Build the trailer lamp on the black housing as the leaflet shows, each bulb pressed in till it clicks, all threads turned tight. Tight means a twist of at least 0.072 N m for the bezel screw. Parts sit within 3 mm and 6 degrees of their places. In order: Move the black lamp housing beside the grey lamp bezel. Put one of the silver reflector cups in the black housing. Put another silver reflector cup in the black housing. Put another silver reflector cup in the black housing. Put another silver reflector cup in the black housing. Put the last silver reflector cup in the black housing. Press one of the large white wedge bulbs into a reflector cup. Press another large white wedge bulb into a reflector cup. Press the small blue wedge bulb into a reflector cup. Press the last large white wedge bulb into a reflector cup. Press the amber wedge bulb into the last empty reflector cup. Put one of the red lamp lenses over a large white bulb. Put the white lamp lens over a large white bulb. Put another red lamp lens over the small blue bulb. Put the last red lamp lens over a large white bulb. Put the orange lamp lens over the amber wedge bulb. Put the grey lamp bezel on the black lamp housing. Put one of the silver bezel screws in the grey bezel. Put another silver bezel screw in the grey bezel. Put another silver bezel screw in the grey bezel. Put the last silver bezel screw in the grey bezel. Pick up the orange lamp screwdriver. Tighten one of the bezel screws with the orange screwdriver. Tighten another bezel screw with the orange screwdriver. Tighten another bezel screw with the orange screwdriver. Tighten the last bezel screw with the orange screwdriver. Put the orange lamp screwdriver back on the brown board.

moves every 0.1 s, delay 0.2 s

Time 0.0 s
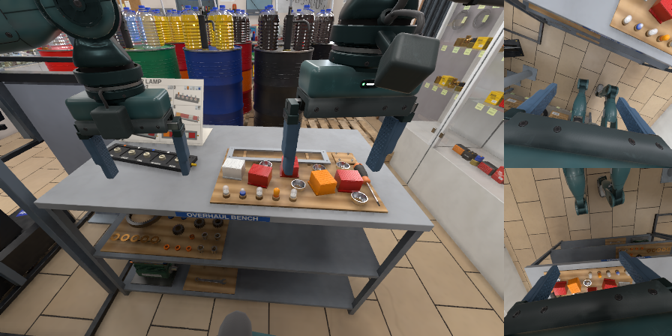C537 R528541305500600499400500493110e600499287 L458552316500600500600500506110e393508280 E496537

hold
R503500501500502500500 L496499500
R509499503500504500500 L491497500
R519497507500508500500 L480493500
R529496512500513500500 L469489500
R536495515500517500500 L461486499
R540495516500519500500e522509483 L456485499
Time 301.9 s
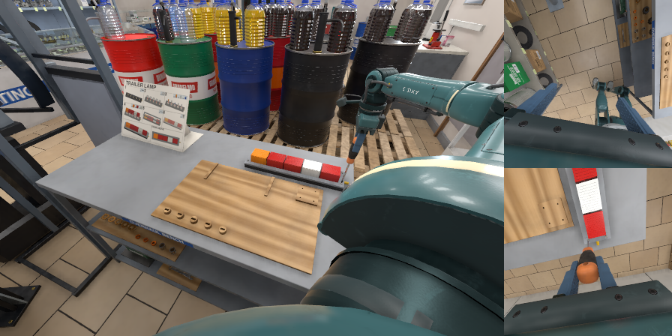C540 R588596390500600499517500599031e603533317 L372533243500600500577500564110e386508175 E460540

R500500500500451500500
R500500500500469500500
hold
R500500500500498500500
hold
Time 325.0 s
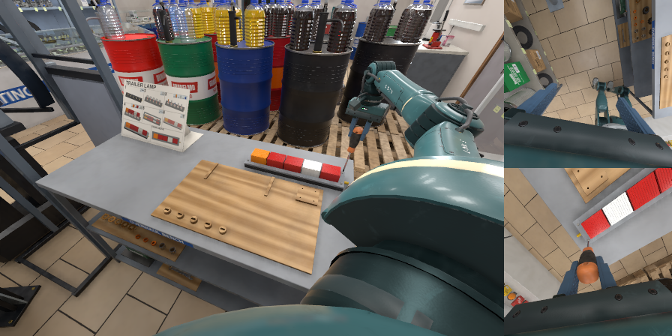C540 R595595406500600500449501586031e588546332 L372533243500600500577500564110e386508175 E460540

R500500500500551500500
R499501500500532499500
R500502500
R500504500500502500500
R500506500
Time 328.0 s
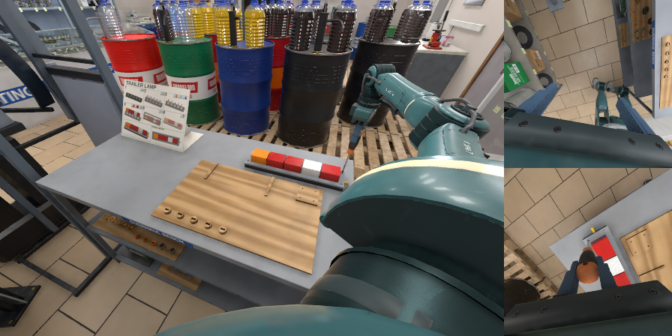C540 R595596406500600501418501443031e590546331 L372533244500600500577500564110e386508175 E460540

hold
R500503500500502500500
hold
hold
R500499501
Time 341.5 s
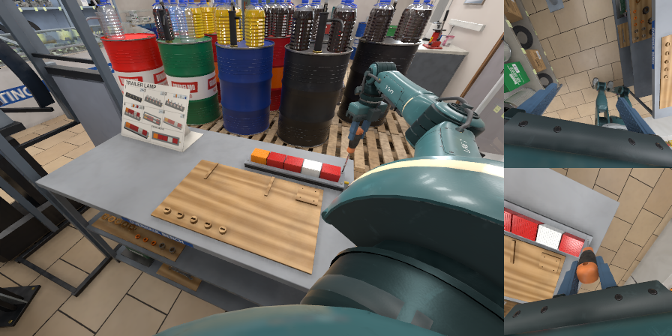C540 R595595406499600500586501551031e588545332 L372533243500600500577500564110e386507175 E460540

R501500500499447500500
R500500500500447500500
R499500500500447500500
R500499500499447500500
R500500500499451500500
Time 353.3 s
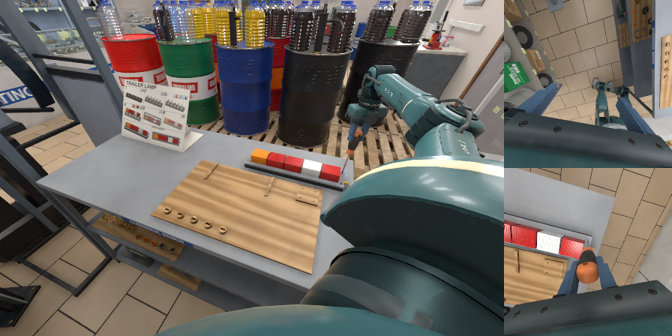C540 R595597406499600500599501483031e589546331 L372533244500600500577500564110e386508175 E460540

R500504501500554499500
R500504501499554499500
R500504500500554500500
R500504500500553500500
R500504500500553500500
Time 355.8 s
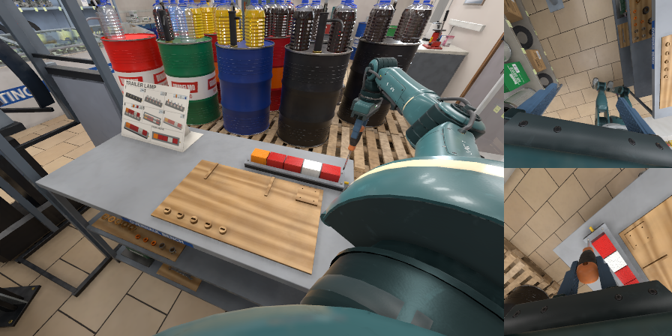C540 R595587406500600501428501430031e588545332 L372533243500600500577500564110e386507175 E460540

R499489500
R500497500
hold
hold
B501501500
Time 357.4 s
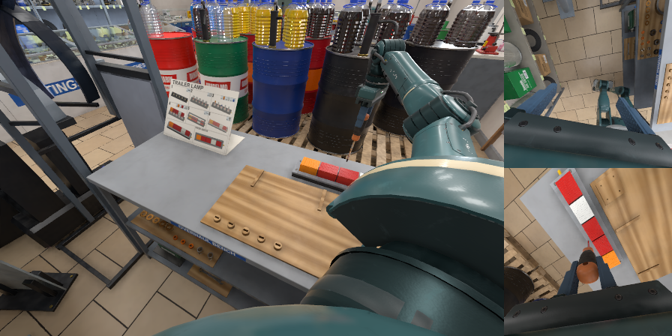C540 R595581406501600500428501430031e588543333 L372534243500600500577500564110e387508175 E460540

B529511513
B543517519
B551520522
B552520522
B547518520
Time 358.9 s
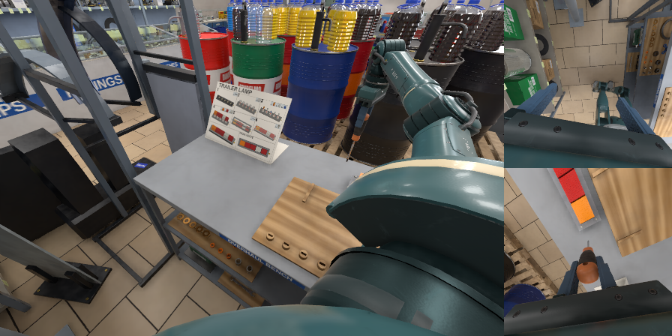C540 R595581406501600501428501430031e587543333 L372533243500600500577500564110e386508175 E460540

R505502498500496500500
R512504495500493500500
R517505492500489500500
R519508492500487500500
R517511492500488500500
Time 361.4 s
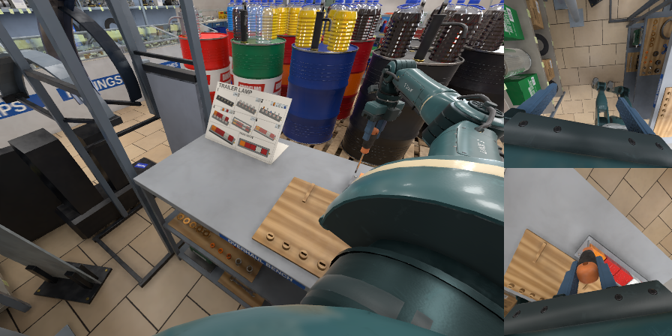C540 R605593402500600500583500557031e593543328 L372533243500600500577500564110e386508175 E460540

R500500500500447500500
R500499500500447500500
R500499500499448500500
R500500500499448500500
R499500500500448500500
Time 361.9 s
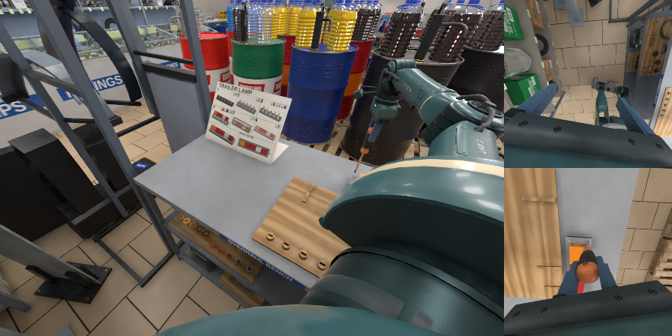C540 R605593402500600500509500600031e593543328 L372533243500600500577500564110e386508175 E460540

R500500500500448500500
R500499499499448500500
R500500500499451500500
R500500500500469500500
R500500500500489500500
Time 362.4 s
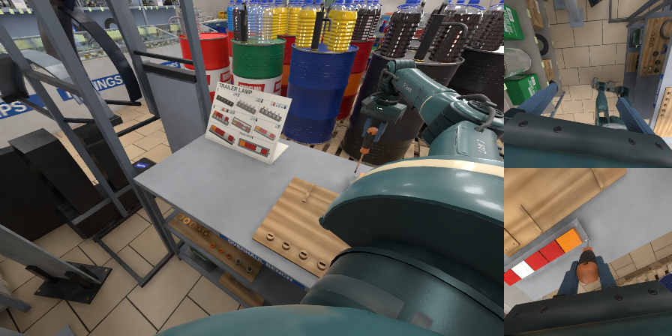C540 R605593402501600500421501561031e593543328 L372533243500600500577500564110e386508175 E460540

hold
hold
R500500500500500500500
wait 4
R501499499
hold
hold
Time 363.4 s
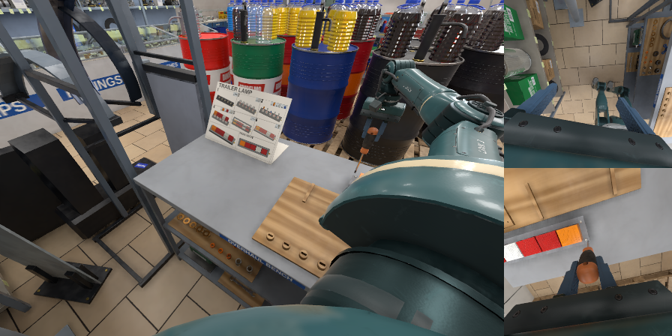C540 R605593402501600500418501558031e593543328 L372533243500600500577500564110e386508175 E460540

R500500500
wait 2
R500501499500503500500
R501502498500507500500
R503503497500511500500
R503504497500513501500
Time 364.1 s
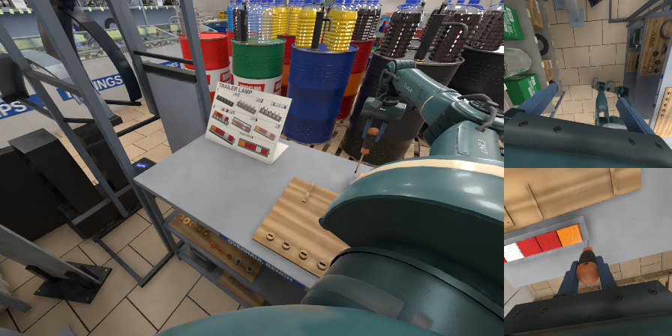C540 R605593402501600500420501560031e594543327 L372533243500600500577500564110e386508175 E460540

R502506497500511501500
R501506498500507500500
R501505499
R500504500500505500500
R500503500500523500500
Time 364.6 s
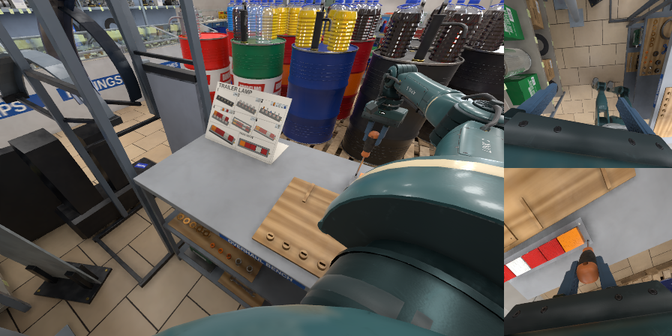C540 R606596400500600500432500573031e595542326 L372533243500600500577500564110e386508175 E460540

R499502500500542500500
R500502500500552500500
R500502500500554500500
R500502500500554500500
R499502500500554500500
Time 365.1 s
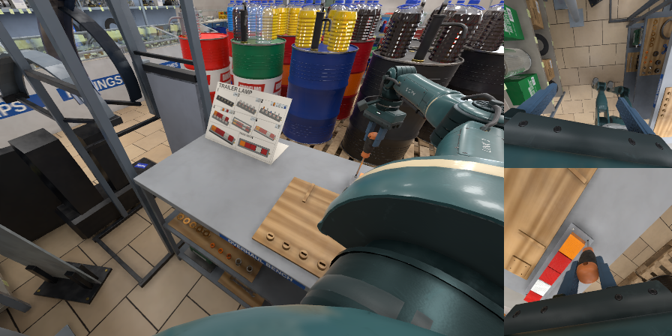C540 R607596400500600500487500599031e595542326 L372533243500600500577500564110e386508175 E460540

R500502501501554500500
R500502501501554500500
R500502501500554500500
R500502501500554500500
R500502501501554500500
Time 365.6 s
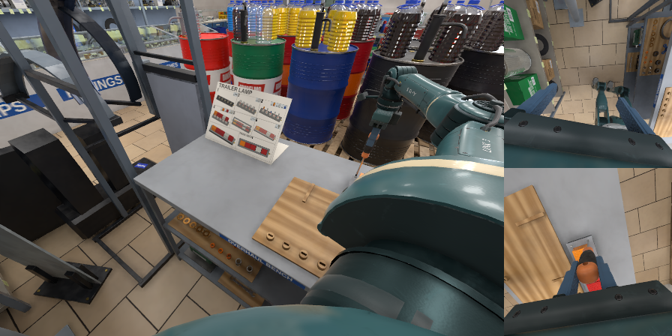C540 R606596400499600500582501557031e595543326 L372533243500600500577500564110e386508175 E460540

R500502500501554499500
R500502501500555499500
R500502501500555500500
R500502501501554500500
R500502500501554499500
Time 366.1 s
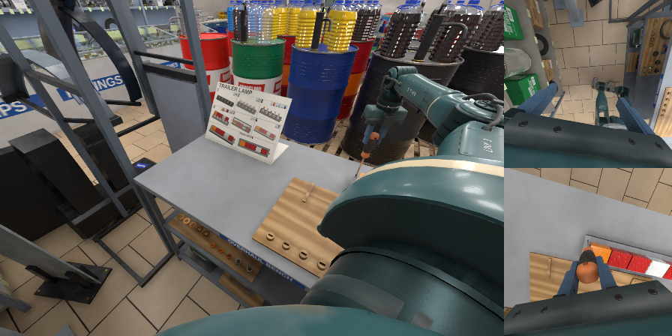C540 R606596400499600500596501471031e596542326 L372533243500600500577500564110e386508175 E460540

R500502501500554499500
R501502501500554500500
R501502500500554500500
R500502500500554499500
R500502500500554499500
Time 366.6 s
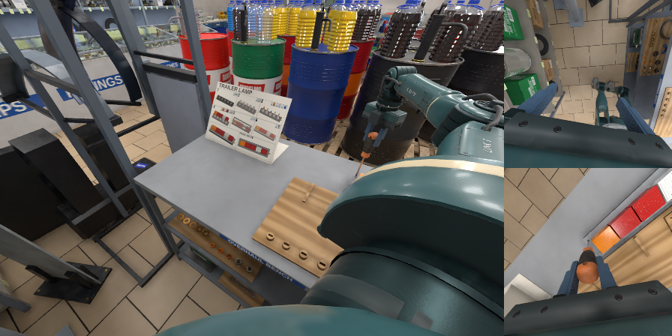C540 R606597400500600501528501404031e596542326 L372533243500600500577500564110e386508175 E460540

R500502500500554499500
R501502500500554500500
R501502500500555500500
R500502500500555500500
R500502500500550499500
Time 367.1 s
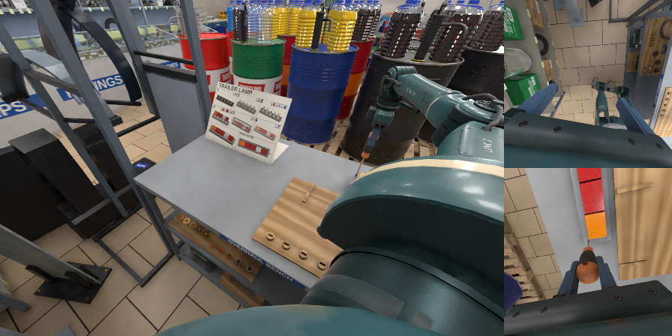C540 R607597401500600500434500425031e596542326 L372533243500600500577500564110e386508175 E460540

R500502500500531500500
R500502500500512500500
hold
hold
R500499500
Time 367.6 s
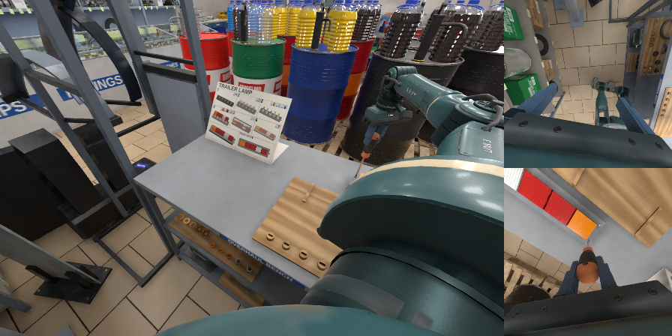C540 R606597400500600500403500474031e596542326 L372533243500600500577500564110e386508175 E460540

R500496500499496500500
R500495500499478500500
R499497500500459500500
R500499500500449500500
R500500500499447500500
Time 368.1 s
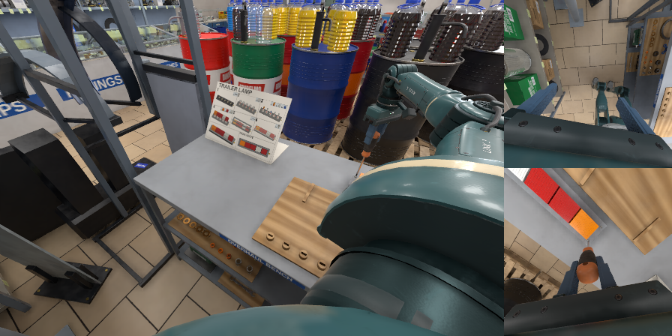C540 R606595400501600500422501437031e595542326 L372533243500600500577500564110e386508175 E460540

R500500500499448500500
R500500500500448500500
R500499500500447500500
R500499500500447500500
R500500500499447500500
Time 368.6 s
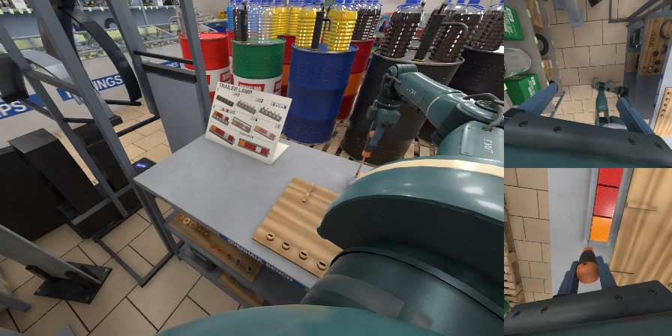C540 R606595400501600500499500400031e596542326 L372533243500600500577500564110e386508175 E460540

R500500500499447500500
R500500500500447501500
R500500500500447501500
R500500500500447500500
R499500500500447500500
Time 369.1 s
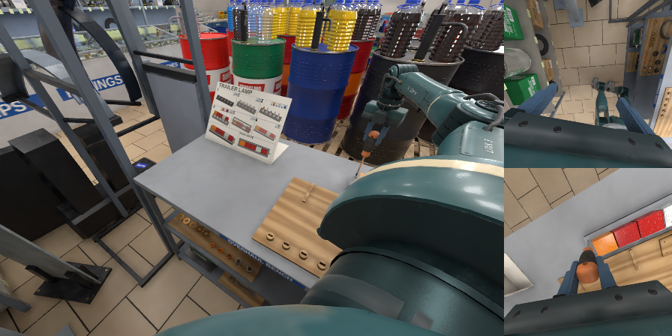C540 R606595400499600500588501452031e596542326 L372533243500600500577500564110e386508175 E460540

R500499500500447500500
R500499500499447500500
R500500500499447500500
R500500500500448500500
R500500500500448500500
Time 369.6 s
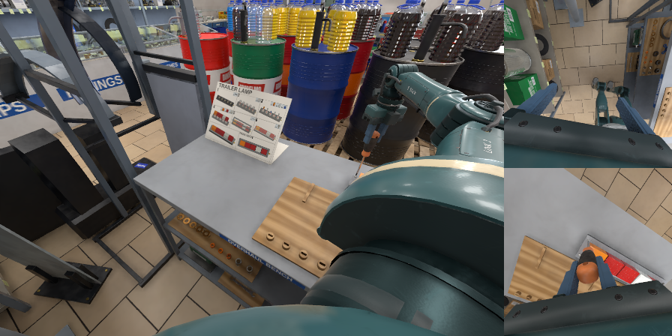C540 R606595400499600500589501546031e595543326 L372533243500600500577500564110e386508175 E460540

R500500500500447500500
R500500500499447500500
R500499499499447500500
R500499500499447501500
R501500500500451500500
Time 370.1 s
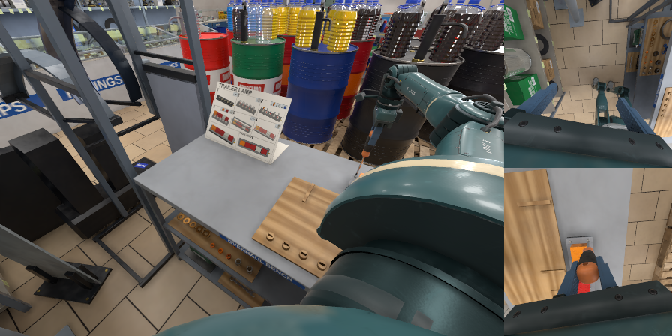C540 R606595400500600500521500598031e595543326 L372533243500600500577500564110e386508175 E460540

R500504500500469500500
R500507499500492500500
R499505500500520500500
R499503500500541500500
R500503501500551500500
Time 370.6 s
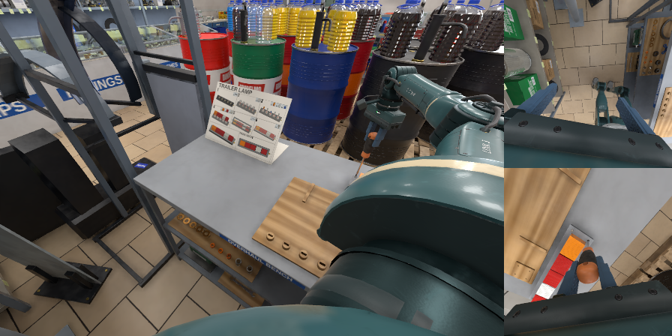C540 R606597400500600500495500600031e595543326 L372533244500600500577500564110e386508175 E460540

R500503501500553500500
R500503501500554500500
R500503500501554500500
R500503500501554500500
R500503501500554500500
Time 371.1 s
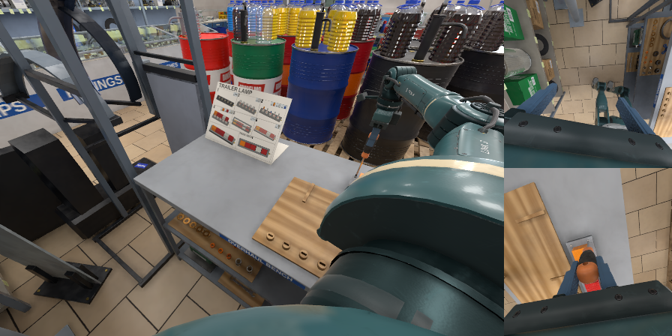C540 R607597400499600500579500561031e595543326 L372533244500600500577500564110e386508175 E460540

R500503501500554499500
R499503501500554499500
R500503501501554500500
R500503501500554500500
R500503501500554500500
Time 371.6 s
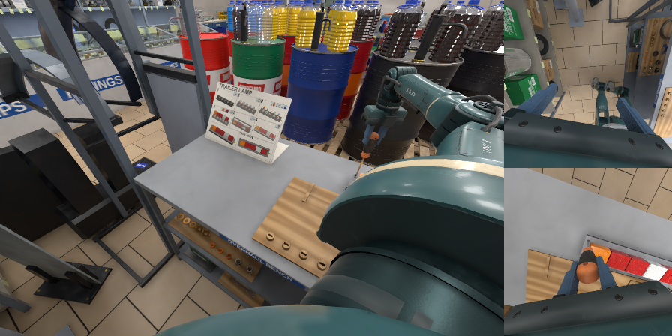C540 R606597400499600500597501477031e596543326 L372533243500600500577500564110e386508175 E460540

R500503501500554499500
R500503500500554499500
R501503500500554499500
R501503500500554500500
R501503500500554500500
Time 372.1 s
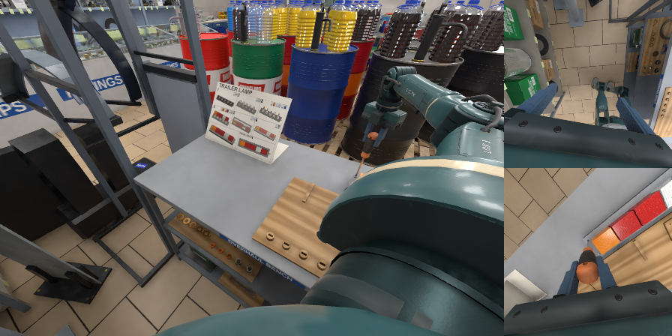C540 R606597401500600500525501403031e596543326 L372533243500600500577500564110e386508175 E460540

R500503500500554499500
R500503500500554499500
R500503500500554499500
R500503500500554500500
R500503500500554500500
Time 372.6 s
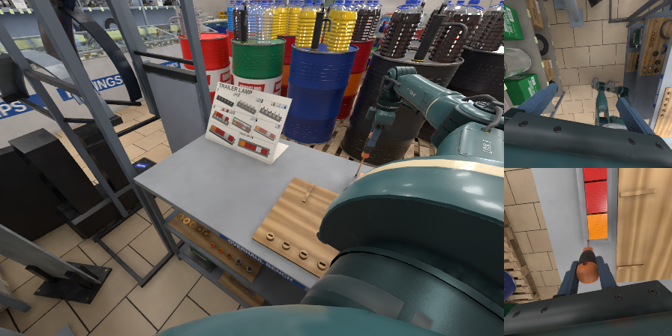C540 R606597401500600501441501419031e596543326 L372533244500600500577500564110e386508175 E460540

R500503500500550500500
R500500500500532500500
R500496500499509500500
R500496500499481500500
R500498500500459500500
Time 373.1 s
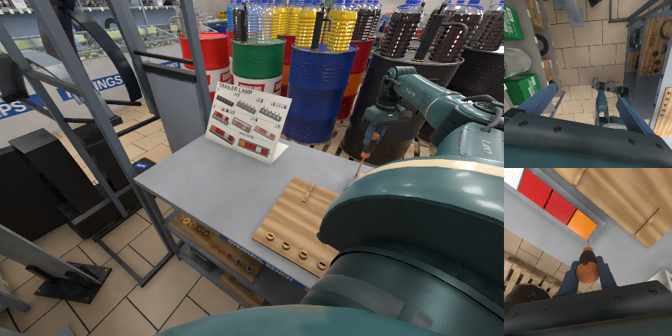C540 R606596400500600499405500468031e595543326 L372533243500600500577500564110e386508175 E460540

R500499500500449500500
R500499500500447500500
R500500500500447500500
R500500500499447500500
R500499500499448500500
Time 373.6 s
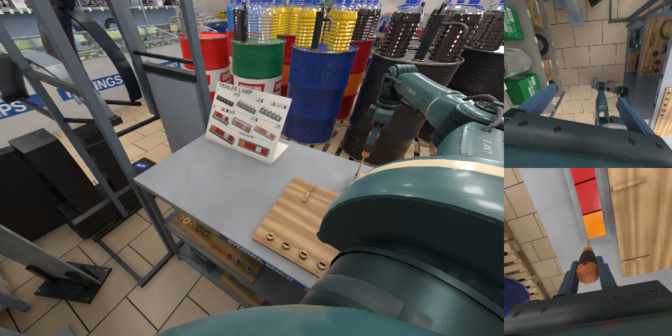C540 R606596400500600501461501408031e596542326 L372533243500600500577500564110e386508175 E460540

R500500500500448500500
R500500500500447500500
R500499500500447500500
R500499500499447500500
R500500500499447500500
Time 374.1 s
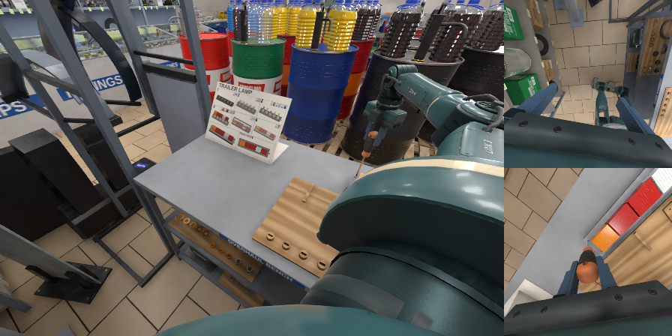C540 R606596400500600501562500422031e596542326 L372533243500600500577500564110e386508175 E460540

R500500500500447501500
R500500500500447500500
R500499500500447500500
R500500500499447500500
R500500500499447500500
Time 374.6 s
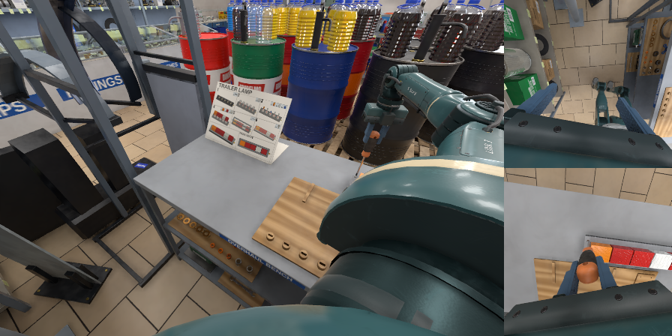C540 R606596400500600501600500499031e596543326 L372533243500600500577500564110e386508175 E460540

R499500500500447500500
R500499500500447501500
R501499499499447500500
R500500500499447500500
R500500500499447500500
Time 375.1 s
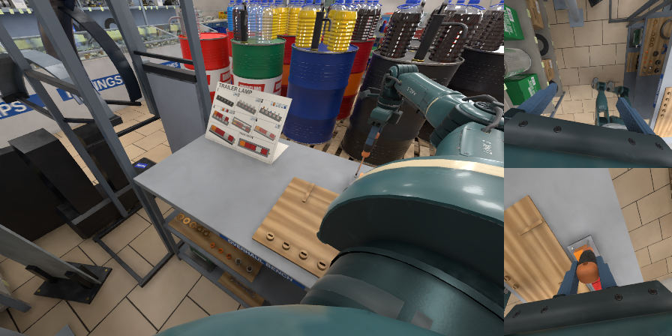C540 R606595400499600500557500582031e595543326 L372533243500600500577500564110e386508175 E460540

R499500500500448501500
R500500500500451500500
R501500499500469500500
R500500500500488500500
hold
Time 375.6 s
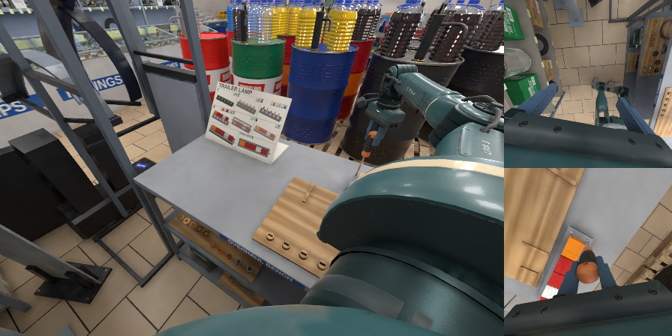C540 R606596400500600500474500597031e595543326 L372533243500600500577500564110e386508175 E460540

hold
R499503500
R500507500500504500500
R500506500500522500500
R500504500500541500500
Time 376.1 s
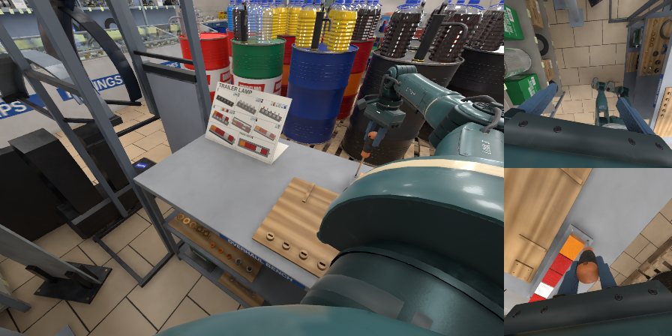C540 R606597400500600500476500597031e595543326 L372533243500600500577500564110e386508175 E460540

R500504501500551500500
R500504501500553500500
R499504501500554500500
R500504500500554500500
R500504500500553500500
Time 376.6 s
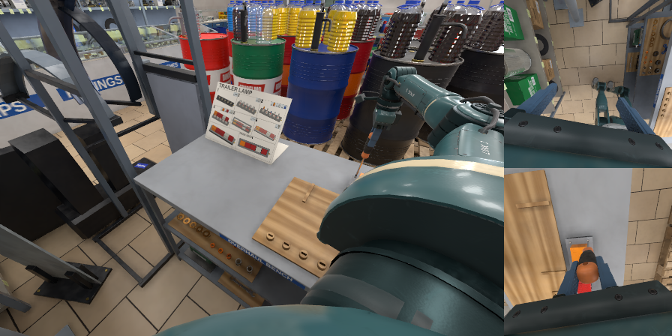C540 R606597401500600500567500575031e595544327 L372533244500600500577500564110e386508175 E460540

R500504501500553500500
R500504501500553499500
R500504501500554499500
R500504500501554500500
R500504500501554500500
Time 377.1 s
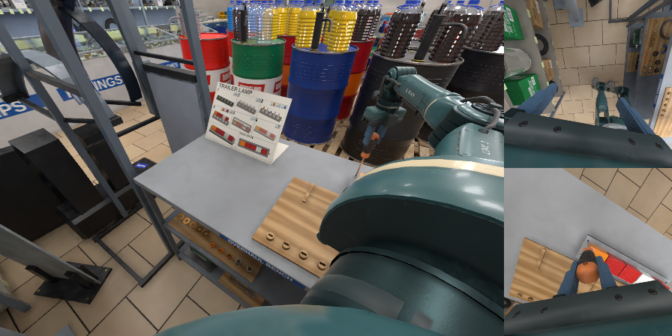C540 R606597401500600500600500496031e595544326 L372533243500600500577500564110e386508175 E460540

R500504501500553500500
R500504501500553499500
R500504501500554499500
R501504501500554500500
R501504501500554500500
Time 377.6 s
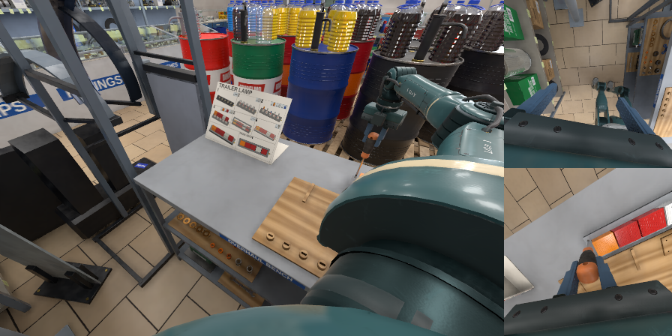C540 R606597401500600501543501410031e596543326 L372533244500600500577500564110e386508176 E460540

R500504500500553500500
R500504500500553499500
R500504500500553499500
R500504500500554500500
R501504500500554500500
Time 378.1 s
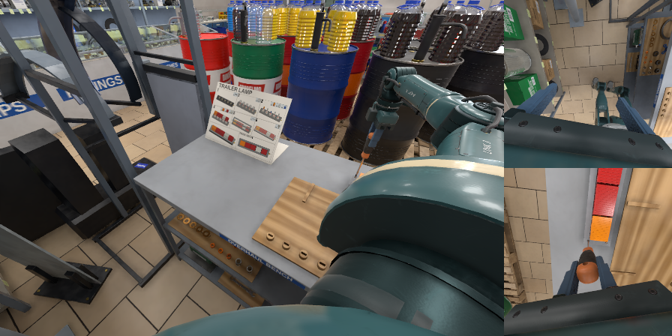C540 R606597401500600501459501409031e596543326 L372533244500600500577500564110e386508175 E460540

R500504500500554500500
R500503500500550500500
R500500500500531500500
R500497500499508500500
R500496500499481500500
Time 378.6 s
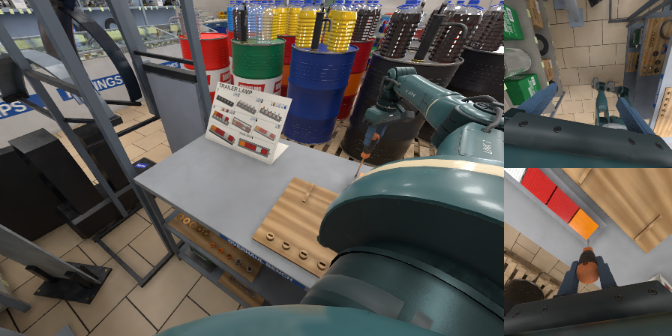C540 R606597400500600500404500472031e596543326 L372533243500600500577500564110e386508175 E460540

R500497500500459500500
R500499500500449500500
R500500500500448500500
R500500500499447500500
R500500500499447500500
